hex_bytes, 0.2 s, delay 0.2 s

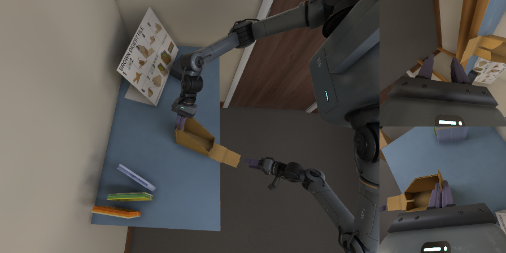R -28 836 339, -26 79 -56, -91 0 41, 6. L 332 1023 215, -70 64 32, -59 -77 26, 43. Base. Camera 1828, 2 93 38, 100 -2 0

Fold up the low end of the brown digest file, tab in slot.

800800800800800800FFF7FC8728D28008008008BD800800800
